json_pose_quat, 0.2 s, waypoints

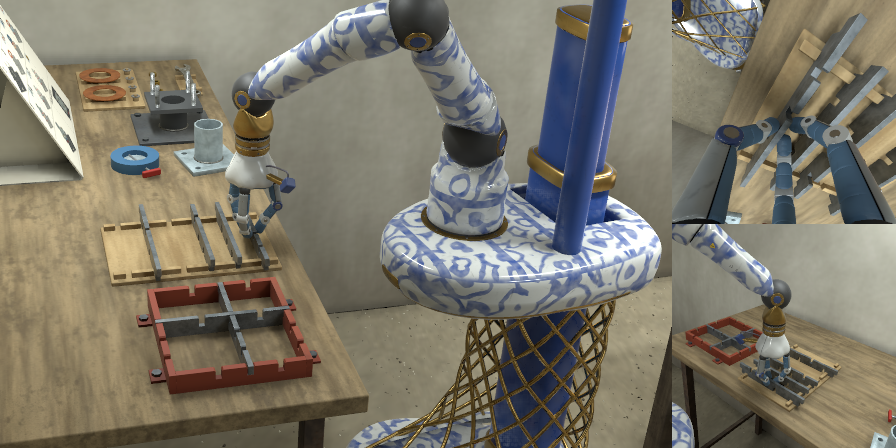R 437 -110 889, 0 -1 -100, 99 -14 0, 14, tips 0 -15 147, 13 8 147, -12 7 147. Base. Camera 1055 1457 1780, -40 -79 -46, -90 42 5
{"arm": {"position": [0.437, -0.110, 0.889], "rotation": [0.005, 0.756, 0.654, -0.003], "gripper": 0.014, "thumb": [0.000, -0.015, 0.147], "index": [0.013, 0.008, 0.147], "middle": [-0.012, 0.007, 0.147]}, "base": [0.000, 0.000, 0.000]}

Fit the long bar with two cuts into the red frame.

{"arm": {"position": [0.438, -0.110, 0.889], "gripper": 0.008, "thumb": [0.000, -0.017, 0.147], "index": [0.008, 0.005, 0.147], "middle": [-0.007, 0.004, 0.147]}, "base": [0.000, 0.001, 0.000]}
